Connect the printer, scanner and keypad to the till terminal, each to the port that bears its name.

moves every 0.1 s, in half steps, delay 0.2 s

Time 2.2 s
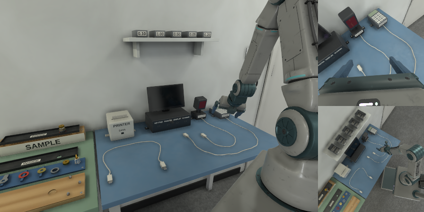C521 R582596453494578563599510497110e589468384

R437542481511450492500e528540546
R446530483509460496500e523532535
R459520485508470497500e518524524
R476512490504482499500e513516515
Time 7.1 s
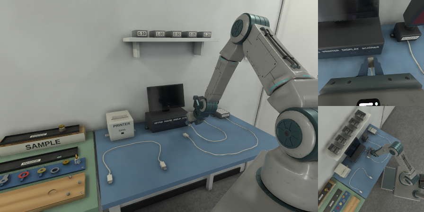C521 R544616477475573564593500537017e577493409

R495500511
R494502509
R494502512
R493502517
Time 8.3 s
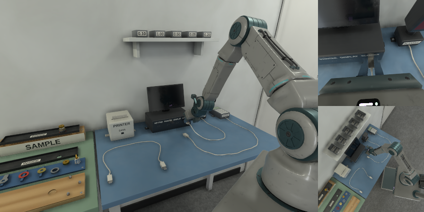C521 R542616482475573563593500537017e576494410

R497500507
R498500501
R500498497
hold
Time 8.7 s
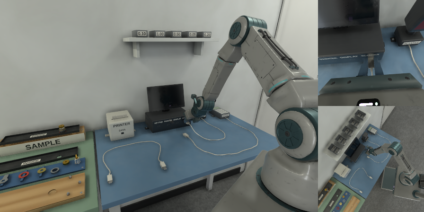C521 R542616482475573564593500537017e576494410

hold
R500498497500500500521
hold
hold
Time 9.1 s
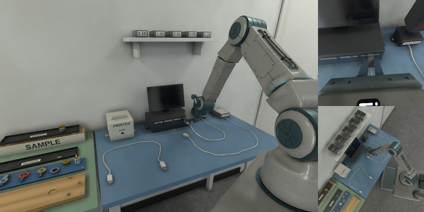C521 R542616482475573564593500537019e576494410

hold
hold
R503488493
R506472481500498500500
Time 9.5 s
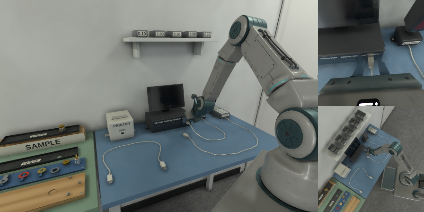C521 R542616481475573564593500537038e576494410

R508460460500496500500
R508460440500494500500
R504474420502490499500e525462470
R502492407502488499500e524472478
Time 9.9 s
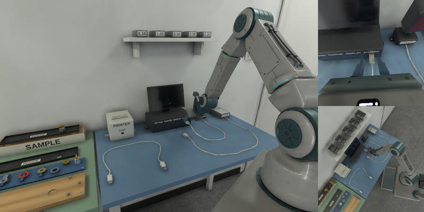C521 R544609473473573563592500539038e578486404

R498506405501486502500e512484486
R496514412501488502500e505494494
R495516432500492500500
R496514454
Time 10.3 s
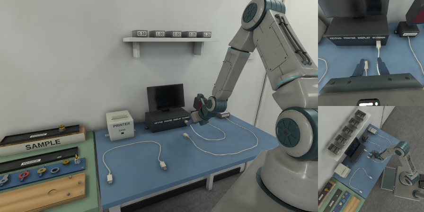C521 R543609452467572561588500548038e581482401

R495512476
R496512491
hold
hold
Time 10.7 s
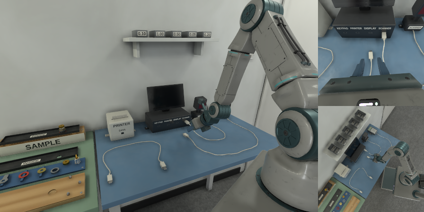C521 R543612447467572561587500548038e580483402

hold
R494512509
R488526521
R482540530
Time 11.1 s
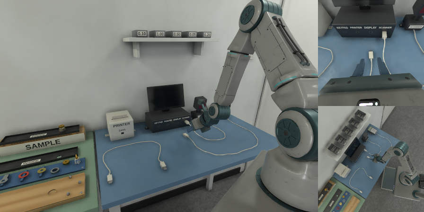C521 R542613449467572561588500548038e580484403

R482546533
R482542530
R486534525
R490522517
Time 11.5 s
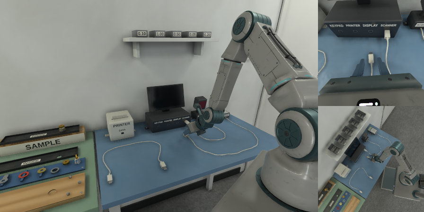C521 R539621455467572561587500548038e577493410

R495514511
hold
R498502501
hold
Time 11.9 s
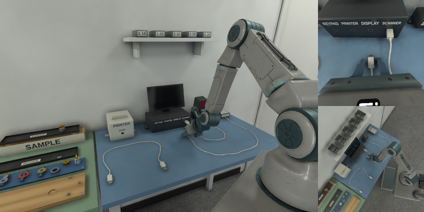C521 R537625457467572561587500548038e576497412

hold
R500500500500500500462
hold
hold
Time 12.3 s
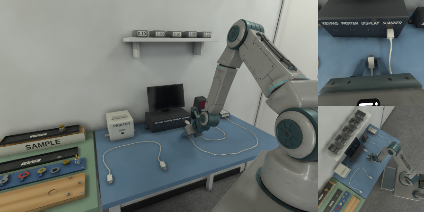C521 R537625457467572561587500548032e575497412

hold
R500496500
R500480500
R493464497
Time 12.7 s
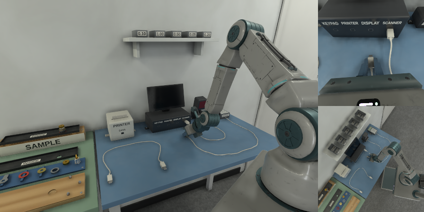C521 R537625457467572561587500548017e575497412

R469460491500504500500
R437464484500508500500
R412478480500510500500
R402492477500512500500
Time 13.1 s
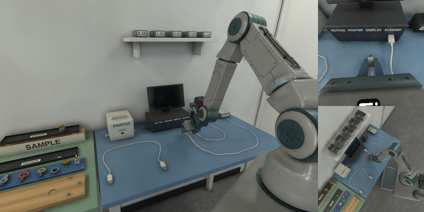C521 R530617456468572562589500546017e569490406

R401502482500512500500
R405506492500510500500
R426506507500508500500e445516488
R451504518e469516498
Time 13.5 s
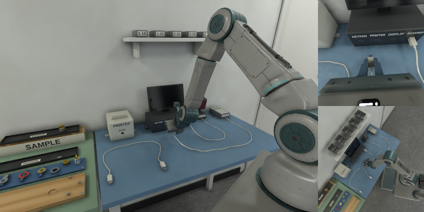C521 R510617452473572564592500539017e550491400

R475500523e486510501
R489500515
R496500508
hold
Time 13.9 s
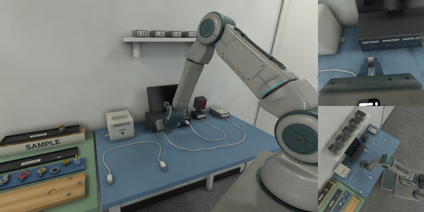C521 R503617456475572564593500537017e545493400

hold
hold
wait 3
R500498507
R499496516
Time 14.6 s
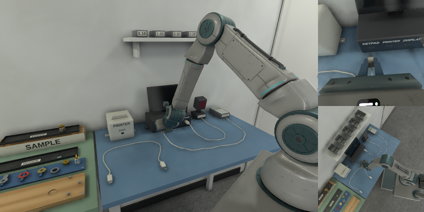C521 R503617457474572564593500537017e545493400

R498496521
R498496521
R496496518
R495498514
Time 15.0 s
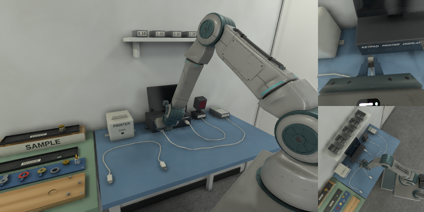C521 R502617460474572565593500537017e546494400

R495500511
R497500510
R495500511
R494502512
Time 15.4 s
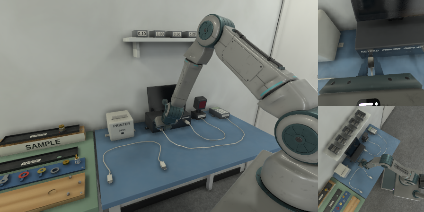C521 R501617463474572564593500537017e545494401

R493502515
R493504517
R492504520501500502500
R490506524
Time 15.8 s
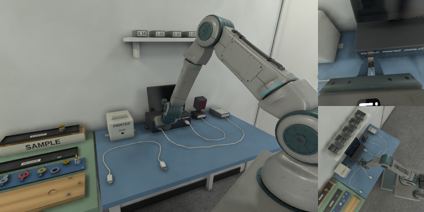C521 R501617464475572564593500537017e545495401

hold
hold
R495502511
R499500506
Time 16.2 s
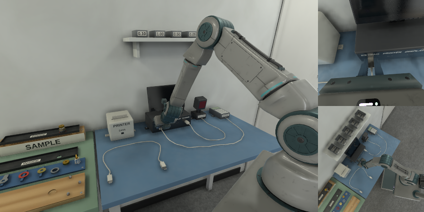C521 R500617465474572564593500537017e545496401

R501500502
R502498499
R502498499
hold
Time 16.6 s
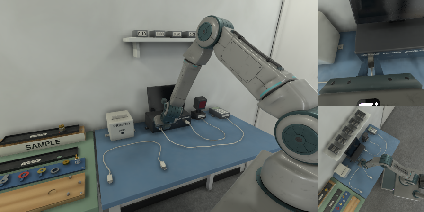C521 R500617465474572564593500537017e545495401

hold
R502498499500500500521
hold
hold
hold
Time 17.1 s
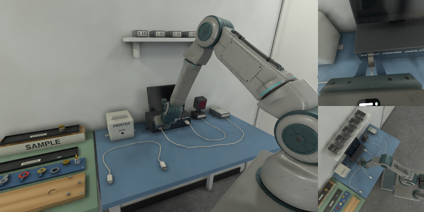C521 R501616465474572564593500537038e545495401

R501492494
R506478484
R509466471500510500500
R512464462500528500500
